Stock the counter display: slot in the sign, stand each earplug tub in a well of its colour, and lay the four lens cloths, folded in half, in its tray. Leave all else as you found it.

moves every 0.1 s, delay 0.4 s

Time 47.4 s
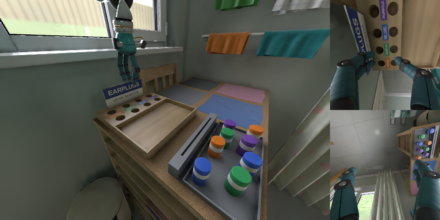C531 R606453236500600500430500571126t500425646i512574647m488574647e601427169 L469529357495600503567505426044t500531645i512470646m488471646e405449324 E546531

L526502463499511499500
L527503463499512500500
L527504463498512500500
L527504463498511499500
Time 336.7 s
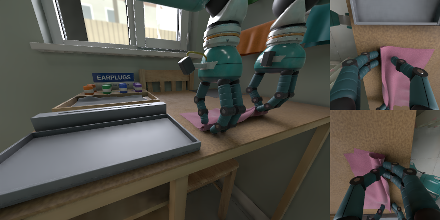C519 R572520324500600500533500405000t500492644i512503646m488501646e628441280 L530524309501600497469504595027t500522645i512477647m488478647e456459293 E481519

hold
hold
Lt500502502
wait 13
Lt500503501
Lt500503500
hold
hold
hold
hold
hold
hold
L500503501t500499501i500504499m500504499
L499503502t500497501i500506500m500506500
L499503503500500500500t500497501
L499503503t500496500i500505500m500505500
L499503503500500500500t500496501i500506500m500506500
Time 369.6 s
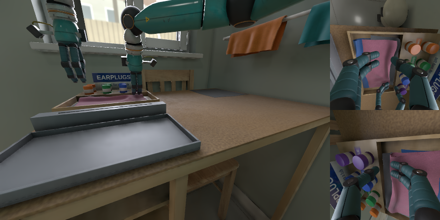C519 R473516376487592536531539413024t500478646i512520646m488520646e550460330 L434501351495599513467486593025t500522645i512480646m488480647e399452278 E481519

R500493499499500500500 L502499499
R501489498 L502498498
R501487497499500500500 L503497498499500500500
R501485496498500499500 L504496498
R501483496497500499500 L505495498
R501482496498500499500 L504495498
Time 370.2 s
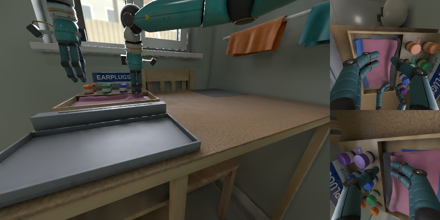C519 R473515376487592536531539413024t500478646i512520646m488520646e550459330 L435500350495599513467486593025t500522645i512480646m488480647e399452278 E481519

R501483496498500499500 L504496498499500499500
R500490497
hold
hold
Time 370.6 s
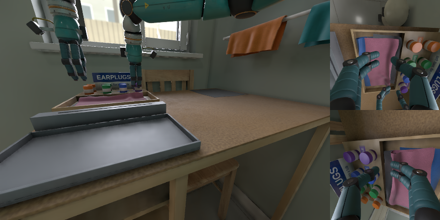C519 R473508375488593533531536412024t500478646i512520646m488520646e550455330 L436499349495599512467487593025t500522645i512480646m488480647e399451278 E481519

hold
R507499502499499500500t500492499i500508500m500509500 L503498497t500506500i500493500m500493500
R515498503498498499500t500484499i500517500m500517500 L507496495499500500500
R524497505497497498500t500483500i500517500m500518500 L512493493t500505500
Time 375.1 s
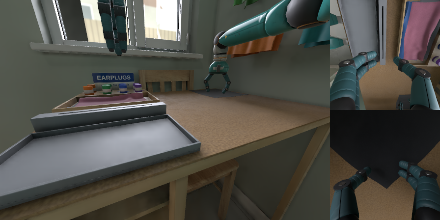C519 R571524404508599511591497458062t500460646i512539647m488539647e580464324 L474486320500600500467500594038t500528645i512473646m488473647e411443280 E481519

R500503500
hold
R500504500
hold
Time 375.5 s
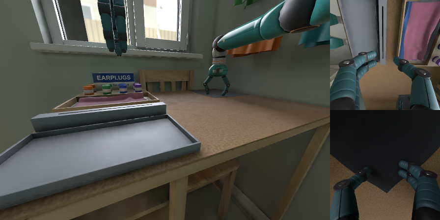C519 R571527405509599511591496458061t500460646i512539647m488539647e578466325 L474486320500600500467500594038t500528645i512473646m488473647e411443280 E481519

L500500500
hold
Rt500499500
R499503498
R498503496
R496503493
R495503491
R495503489
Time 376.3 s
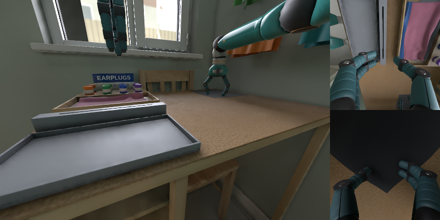C519 R577525406509599511590497456062t500460645i512539647m488539646e582464326 L478484323500600500469500595038t500528645i512473646m488473647e415441285 E481519

R495503488
R494503487m500500501
R494503487e513495493
R495502487e511494495
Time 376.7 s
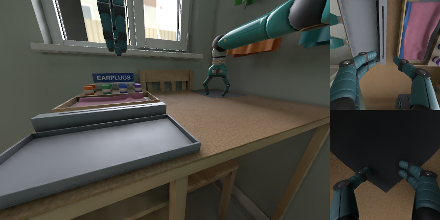C519 R575525403509599511590497456062t500460645i512539647m488539646e586464325 L478484323500600500469500595038t500528645i512473646m488473647e415441284 E481519

R494502487
R494503487
R495503487
R495502487
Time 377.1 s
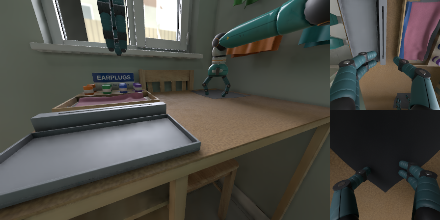C519 R573525399509599511590497456062t500459645i512539647m488539647e592462322 L478483323500600500469500595038t500528645i512473646m488473647e415441285 E481519

R494502487t500501500
R494502487
R495502488500500500500
R495502488
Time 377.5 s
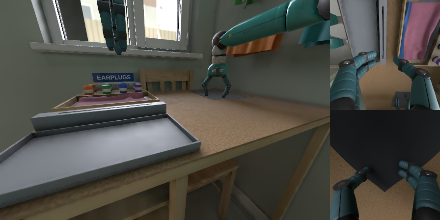C519 R571525393509599511590496456063t500459645i512539647m488539647e596460320 L478483323500600500469500595038t500528645i512473646m488473647e415440284 E481519

R494502487m500500499
R494502487
R495502488
R495502488
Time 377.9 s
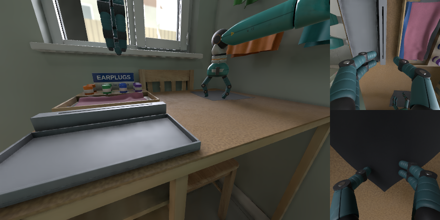C519 R568525388510599511590496456062t500460645i512539647m488539647e600459318 L478483323500600500469500595038t500528645i512473646m488473647e415441284 E481519

R495502487
R495501487
R495501487m500500501
R495501487
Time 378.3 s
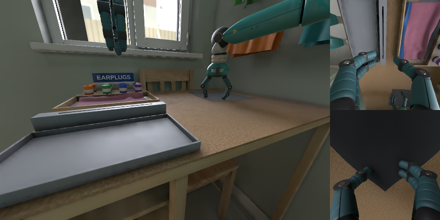C519 R566525383509599511590496456062t500460645i512539647m488539646e602458316 L478483323500600500469500595038t500528645i512473646m488473647e415441284 E481519

R495501488
R494501488t500499501
R494501488
R494502488
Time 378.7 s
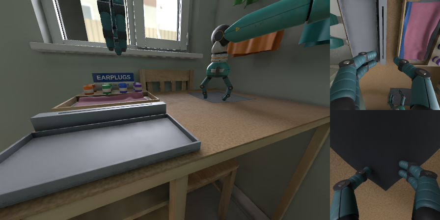C519 R563525377509599511590496456062t500460645i512539647m488539646e604457315 L478483323500600500469500595038t500528645i512473646m488473647e415441284 E481519

R495502488
R495502488
R495502488
R495502490t500501499m500500499
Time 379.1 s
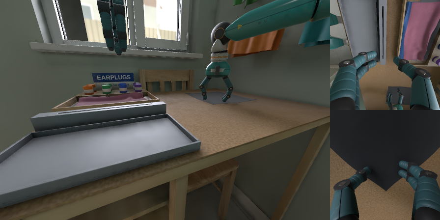C519 R561525372509599511590496456062t500459646i512539647m488539647e606456313 L478483323500600500469500595038t500528645i512473646m488473647e415441284 E481519

R496502492
R498502495500500500500
R499501498
hold
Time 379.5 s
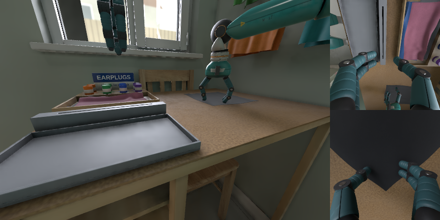C519 R559525368509599511590497456063t500459646i512539647m488539647e607456312 L478483323500600500469500595038t500528645i512473646m488473647e415441284 E481519

Rm500500501
hold
R499501498
R498501496
R497501493
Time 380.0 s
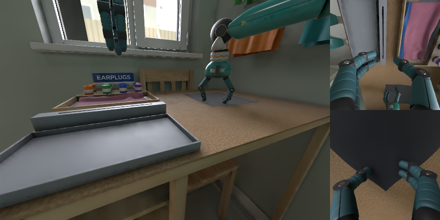C519 R558525366509599511590497456062t500460645i512539647m488539646e608456312 L478483323500600500469500595038t500528645i512473646m488473647e415441284 E481519

R496501491
R495501490
R495501489
R495501488500499500500
R494501488
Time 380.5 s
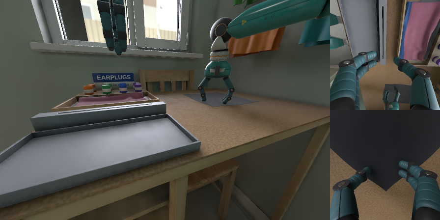C519 R557525365509599511590496456062t500460645i512539647m488539647e608455312 L478483323500600500469500595038t500528645i512473646m488473647e415441284 E481519

R494501488
R494501488
R494501487499500501500
R495501487
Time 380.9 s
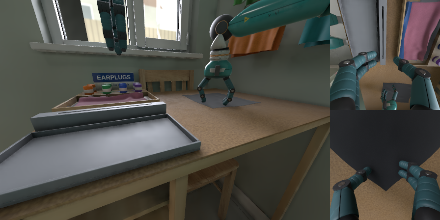C519 R555525359509599511590496457062t500460645i512539647m488539647e609455311 L478483323500600500469500595038t500528645i512473646m488473647e415441284 E481519

R495501488
R494501488
R494501488e499497500
R494501488500499500500e499496500
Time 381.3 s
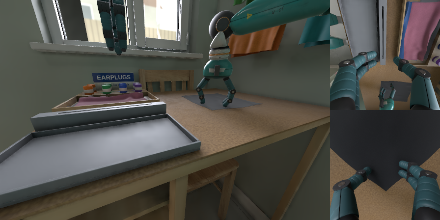C519 R552525354509599511590496457062t500460645i512539647m488539647e609455311 L478483323500600500469500595038t500528645i512473646m488473647e415441284 E481519

R494501488
R495501488
R495501487
R495501487
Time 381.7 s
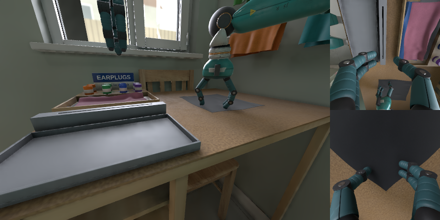C519 R550525350509599510590496457062t500460645i512539647m488539647e609454310 L478483323500600500469500595038t500528645i512473646m488473647e415440284 E481519

R494501488t500500501
R494501488
R494501488500499501500
R494502487t500499500
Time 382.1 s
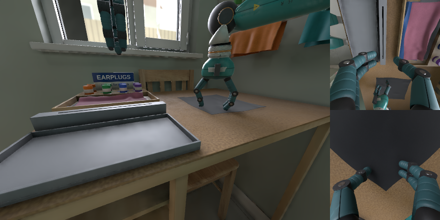C519 R547525344509599510591496458062t500460645i512539647m488539647e609453310 L478483323500600500469500595038t500528645i512473646m488473647e415440284 E481519

R494502487
R494502488499500500500
R494502488
R494502487
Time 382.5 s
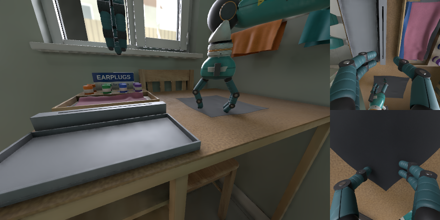C519 R545525339509599511591496458062t500460646i512539647m488539647e609454311 L478483323500600500469500595038t500528645i512473646m488473647e415440284 E481519

R494502487
R494502487499499500500
R494502487t500501500
R494502487
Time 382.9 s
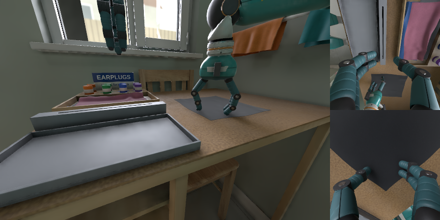C519 R542525334508599510591497459062t500459646i512539647m488539647e608454311 L478483323500600500469500595038t500528645i512473646m488473647e415440285 E481519

R494502487
R494502487
R494502487
R494502488500499501500
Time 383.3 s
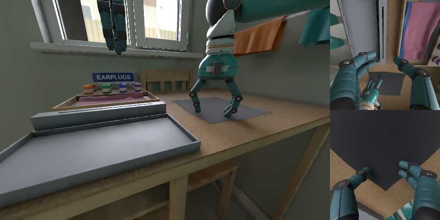C519 R539525328508599510591496459062t500459646i512539647m488539647e607454313 L478483323500600500469500595038t500528645i512473646m488473647e415440285 E481519

R494502488
R494502487
R494502488
R495502489
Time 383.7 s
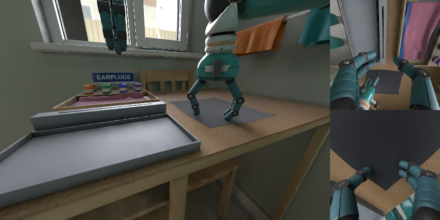C519 R537525324508599510591496460062t500460646i512539647m488539647e605455314 L478483323500600500469500595038t500528645i512473646m488473647e415440285 E481519

R495502490
R496502491
R497502494
R497502496t500499500
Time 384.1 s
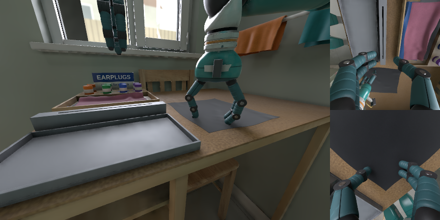C519 R534525318508599510592497461062t500460646i512539647m488539646e603456316 L478483323500600500469500595038t500528645i512473646m488473647e415440285 E481519

R498502497e498497502
hold
hold
R500500499
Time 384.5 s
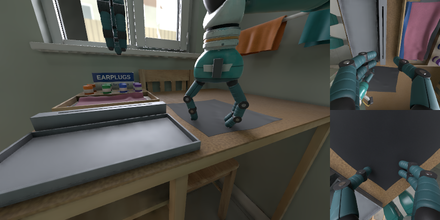C519 R533525315508599510592497460062t500460646i512539647m488539646e601456317 L478483323500600500469500595038t500528645i512473646m488473647e415440285 E481519

R500497500
R500493500500499500500
R501490500
R502489501
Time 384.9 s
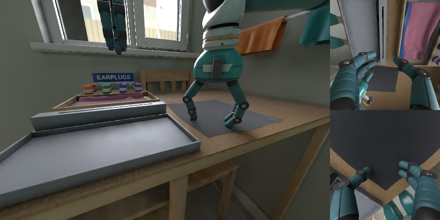C519 R532525314508599510592497460062t500460646i512539647m488539646e600455317 L478483323500600500469500595038t500528645i512473646m488473647e415440285 E481519

R502489501
R501493500
R500497500
hold
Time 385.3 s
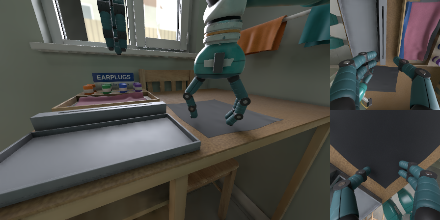C519 R532522314508599510592497461062t500459646i512539647m488539647e601454317 L478483323500600500469500595038t500528645i512473646m488473647e415440284 E481519

hold
R504499504499503501500t500504500i500496500m500496500 L501501500
R509496507498506502500t500512500i500488500m500488500 L503503500
R515494510498509502500t500512500 L505504500
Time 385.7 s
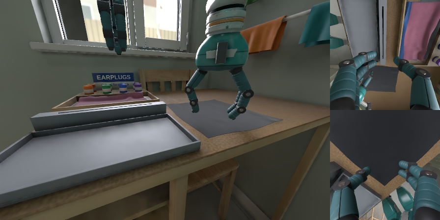C519 R533519314508599510592497461062t500459646i512539647m488539647e602452316 L478483323500600500469500595038t500528645i512473646m488473647e415440284 E481519

R519493513498511502500t500507499i500494499m500494499 L505505500
R522492516497513503500t500503500i500497500m500497500 L506506500
R524491518497515504500t500508498i500494499m500494499 L507507500
R525491519497516504500t500516495i500488497m500487497 L507506501
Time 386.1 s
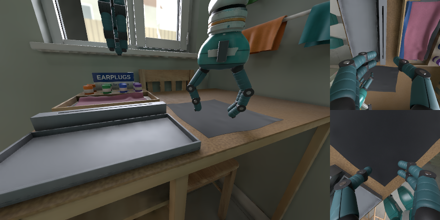C519 R535518316507599508590497457054t500464646i512535647m488535647e605452314 L479484323500600500469500595038t500528645i512473646m488473647e415441285 E481519

R525492519497516503500t500499500i500500501m500500501 L509506501
R522495518498514502500i500504501m500504501 L517509502
R519497517499512501500 L525513504
R518500517499511500500 L530514505
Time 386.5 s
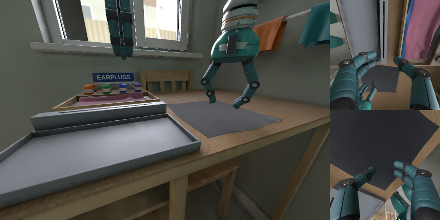C519 R544515322503600503580499440037t500473645i512527646m488527647e614448304 L481486323500600500468500595038t500528645i512473646m488473647e417442286 E481519

R517501517500511500500 L532514505
R516501517500511500500 L532513504
R516501517500511500500 L532513504
R516502517500512499500 L532514505500499499500
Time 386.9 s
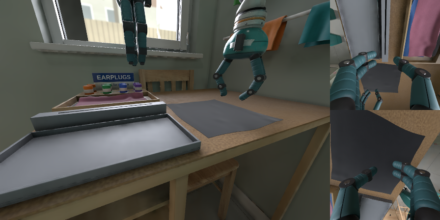C519 R554512330500600500565500424035t500473645i512526646m488526647e620446297 L489490323500600500469500595038t500528645i512473646m488473647e423444288 E481519

R515502516500512499500 L532515505
R512503514501510500500 L529518505
R510505511501508500500 L526522505501500500500
R506507506500505500500 L520526504
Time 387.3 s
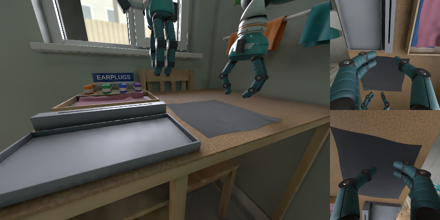C519 R561512337499600499551500414037t500472645i512527646m488527647e622446295 L503496325499600500468500595038t500528645i512473646m488473647e436446292 E481519

R502508502500503500500 L516527504
R500507501500503500500 L512524503
R499506500 L509521502
R500505500500501500500 L506515502
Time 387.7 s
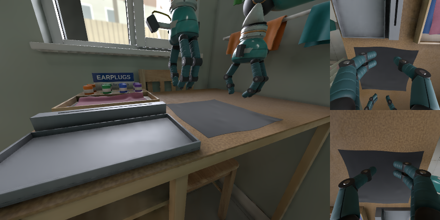C519 R567514343500600500537500407037t500472645i512527646m488527647e622446294 L516505327500600499468500595038t500528645i512473646m488473647e448451293 E481519

R500504500500501500500 L505511501
hold
L501502500
L500500500
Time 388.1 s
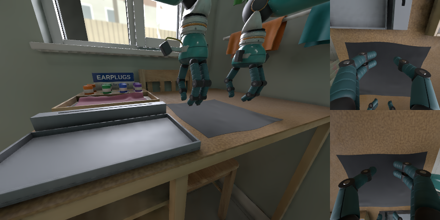C519 R568517344500600499533499406037t500472645i512527646m488527647e622447295 L521514328500600500468500595038t500528645i512473646m488473647e454457294 E481519

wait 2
R500501500 L500501500
R500503499 L499502500
R499506499 L499504500
R499507500500501500500 L498505500499501500500
R499508500499501499500 L498507500
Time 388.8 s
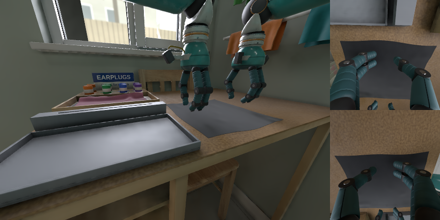C519 R568518344500600499532499405037t500472645i512527646m488527647e622447295 L523518328500600500468500595038t500528645i512473646m488473647e456458293 E481519

R499509500 L498507501
R499509500 L498507500
R500508500 L499507500
R500506500 L499506500
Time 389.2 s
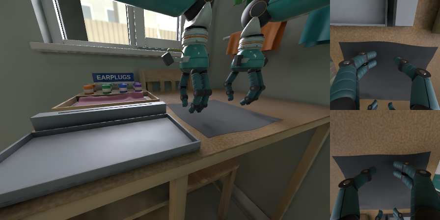C519 R567520344500600499532499405037t500472645i512527646m488527647e622448295 L522520328500600499468501595038t500528645i512473646m488473647e455459294 E481519

R500505500 L500505500
R500503500 L500504500
R500503500 L500503500499500500500
hold
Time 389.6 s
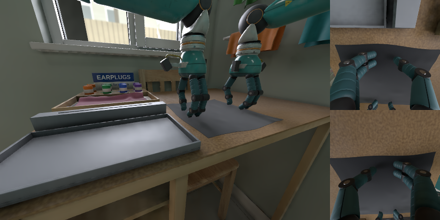C519 R567524344501600498532498405037t500472645i512527646m488527647e621449297 L522523328500600499469501595038t500528645i512473646m488473647e455461294 E481519

Rt500500501 Lt500501500
Lm500501499
hold
Rt500503500i500497500m500496500 L500503500t500497501i500504500m500505500
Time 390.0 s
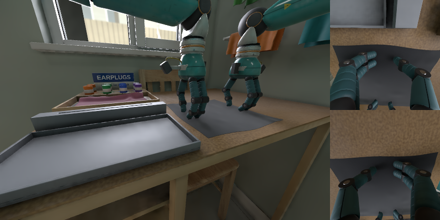C519 R567525344501600499532498405037t500472645i512527646m488527646e621449297 L522524329500600499468501595037t500527645i512473646m488473647e455462294 E481519

Rt500505500i500496500m500495500
Ri500496500 Lt500496500i500504500m500504500
Rt500505500i500496500m500495500 Lt500495500i500504500m500505500
Rt500505500i500496500m500495500 Lt500495500i500504500m500505500
Rt500505500i500496500m500495500 Lt500501500i500504500m500505500
Rt500505500i500496500m500495500 Lt500501500i500504500m500505500
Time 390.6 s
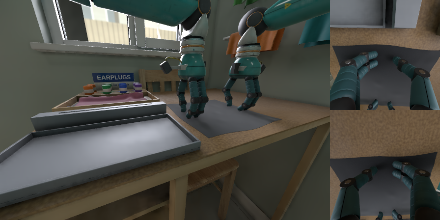C519 R567525344500600499531499405033t500475645i512524646m488524647e621449297 L522524329500600499468501595032t500526646i512476646m488477647e455462294 E481519

Rt500505500i500496500m500495500 Li500504500m500505500
Rt500505500i500496500m500495500 Li500504500m500505500
Rt500501500i500496500m500495500 Li500504500m500505500
Ri500496501m500495500 Li500504500m500505500
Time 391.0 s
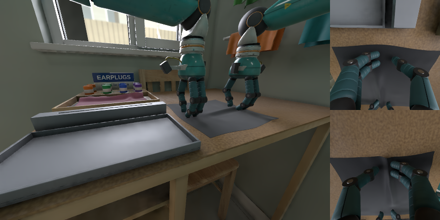C519 R567525344500600499532499405024t500478646i512520646m488519647e621449297 L522524329500600499468501595026t500525645i512481646m488482646e455462294 E481519

Ri500496501m500495500 Li500504500m500505500
Ri500495500m500495500 Li500505500m500505500
Ri500494500m500495500 Li500505500m500505500
Ri500495500m500495500 Li500505500m500505500
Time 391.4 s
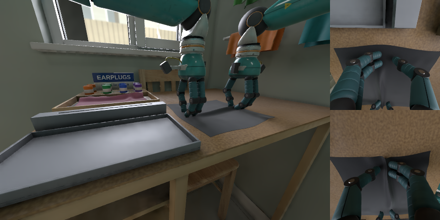C519 R567525344500600499532499405017t500480646i512515646m488514647e621449297 L522524329500600499468501595022t500525645i512485646m488488647e455462294 E481519

Ri500495500m500495500 Li500505500m500506500
Ri500495500m500495500 Li500505500m500506500
Ri500495500m500495500 Li500505500
Ri500495500m500494500 Li500505500
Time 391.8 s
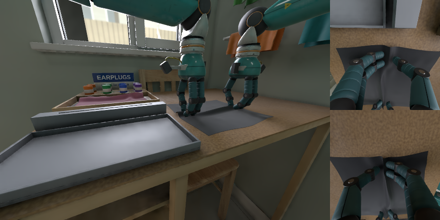C519 R567525344500600499532499405012t500480646i512509647m488509647e621449297 L522524329500600499468501595017t500525645i512490647m488493647e455462294 E481519

Rt500502499i500499499m500499499 Lt500499500i500501500
Rt500506498i500497498m500497498 Lt500495499i500502498m500504498
Rt500510497i500495497m500495497 Lt500491498i500504497m500506497
Li500504498m500506497
